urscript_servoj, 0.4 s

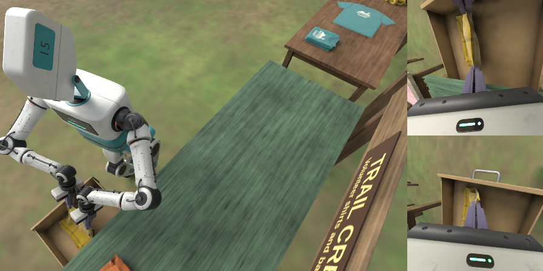R joints 67 12 -96 103 41 -94 19, 441 -16 803, 43 -12 -90, -86 24 -44, 2. L joints 78 42 -106 114 45 -62 -18, 483 133 805, 43 -11 -89, -86 23 -45, 3. Torso joints 364. Base. Camera 396 701 1965, -47 -19 -86, -41 91 2
servoj([1.1710, 0.2050, -1.6709, 1.8056, 0.7130, -1.6447, 0.3361]) # right
rq_move(250) # right
servoj([1.3604, 0.7323, -1.8456, 1.9980, 0.7778, -1.0854, -0.3119]) # left
rq_move(249) # left
set_torso([0.364])
set_base([0.000, 0.000, 0.0000])

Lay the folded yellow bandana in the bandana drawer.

servoj([1.1373, 0.1811, -1.7266, 1.8135, 0.6659, -1.6402, 0.4006]) # right
rq_move(255) # right
servoj([1.3021, 0.7574, -1.8719, 2.0374, 0.6711, -1.0800, -0.2554]) # left
rq_move(255) # left
set_base([0.000, 0.000, -0.0001])
